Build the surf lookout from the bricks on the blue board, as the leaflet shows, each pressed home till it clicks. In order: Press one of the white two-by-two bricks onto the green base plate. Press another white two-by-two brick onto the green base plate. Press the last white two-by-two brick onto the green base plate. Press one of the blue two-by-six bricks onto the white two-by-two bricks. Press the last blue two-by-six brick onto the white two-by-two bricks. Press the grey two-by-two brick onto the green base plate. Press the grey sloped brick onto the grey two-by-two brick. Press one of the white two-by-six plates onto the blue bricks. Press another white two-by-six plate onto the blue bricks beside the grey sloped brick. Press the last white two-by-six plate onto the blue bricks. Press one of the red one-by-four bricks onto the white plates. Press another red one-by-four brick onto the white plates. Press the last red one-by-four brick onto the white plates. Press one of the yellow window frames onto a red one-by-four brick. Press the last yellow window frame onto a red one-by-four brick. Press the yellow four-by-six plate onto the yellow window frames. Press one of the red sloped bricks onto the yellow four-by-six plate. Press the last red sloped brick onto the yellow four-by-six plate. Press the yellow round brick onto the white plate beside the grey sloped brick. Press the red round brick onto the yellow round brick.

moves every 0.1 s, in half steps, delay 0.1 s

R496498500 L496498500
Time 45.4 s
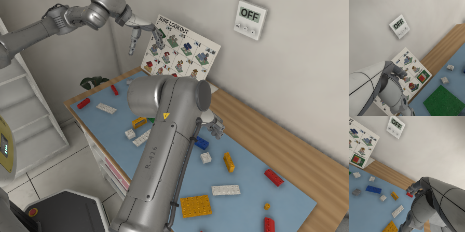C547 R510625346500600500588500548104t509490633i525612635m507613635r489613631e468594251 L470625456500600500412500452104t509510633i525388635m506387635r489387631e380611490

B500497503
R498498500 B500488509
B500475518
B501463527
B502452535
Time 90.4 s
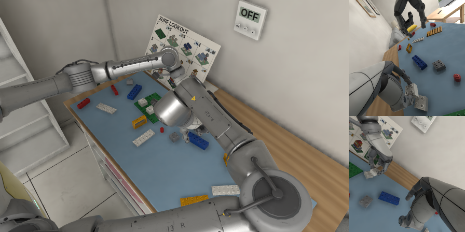C547 R515662378500600500579500561028t514520634i517581635m506547580r489543571e535597286 L506680434501600501426500567012t515470633i528431635m507453573r489456565e406634425

L404504573500512502500t504470489m500500497r500499497e448496532
L404508573498510502500t504470489i505529489m500500497r500499497e450494528
L405510571498510502500t504470489m500499497e454492525
L411508566500510500500t504469489r500499499e464498519
L424508557500510502500t504470489e477496510
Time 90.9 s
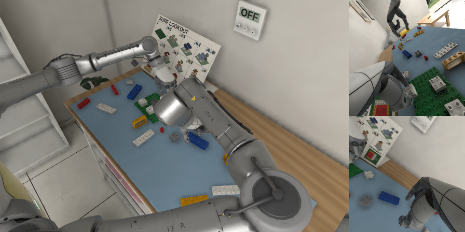C547 R515662378500600500579500561028t514520634i517581635m506547580r489543571e535597286 L483682453500600500432500574014t515471634i516430635m507452568r489454561e390634433

L447514538t504470489i505530488e492498503
L472522520500504502500t504470489
L488520505t504470490
Lt504470489
hold
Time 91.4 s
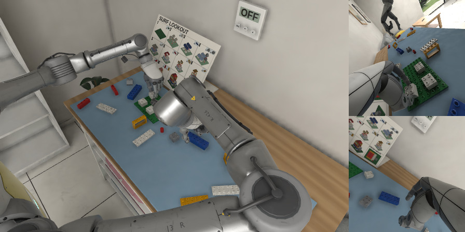C547 R515662378500600500579500561028t514520634i517581635m506547580r489543571e535597286 L473686461500600500436500577013t515470634i525430636m507452568r489454560e388635434

hold
hold
hold
L500498496t507470489i497530487
L502498496t507470489
Lt508470489
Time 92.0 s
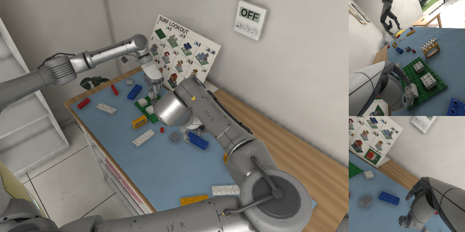C547 R515662378500600500579500561028t514520634i517581635m506547580r489543571e535597287 L473686460500600500436500577014t515471634i520430636m507452568r489454560e388635433

L500498496t508470489i504529488
Lt508469489
Lt508470489
L496500498t508470489
L496502498498502498500t508470489
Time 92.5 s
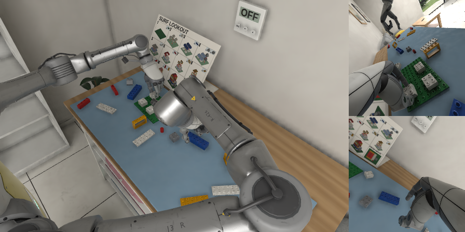C547 R515662378500600500579500561028t514520634i517581635m506547580r489543571e535597286 L474686460500600500436500577014t515471634i517430635m507452568r489454560e388635433

L496504498t508470489
L496506498t508470489
Lt508470489
L498500498t508470489
L498500500t508470489
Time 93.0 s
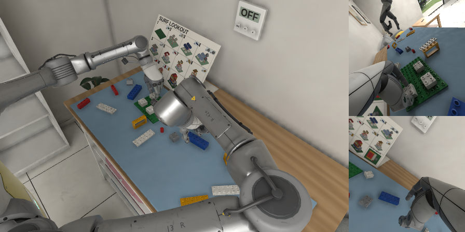C547 R515662378500600500579500561028t514520634i517581635m506547580r489543571e535597286 L474688460500600499436501577014t515471634i517430635m507452568r489454560e388636433

L496500498t508470489
Lt508470489
L496498494t508470489
L498498494t508470489
L500498496t508470489
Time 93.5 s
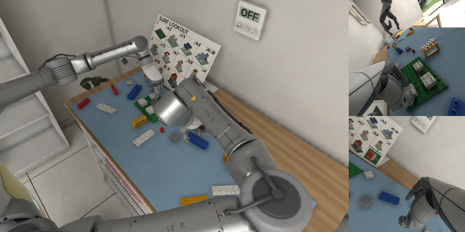C547 R515662378500600500579500561028t514520634i517581635m506547580r489543571e535597287 L474688460500600499436501577014t515471634i517430635m507452568r489454560e388636433

L502500500t508470489
L500506500t508470489
L496512498t508470489
L494518498t508470489
L496522500t507470489
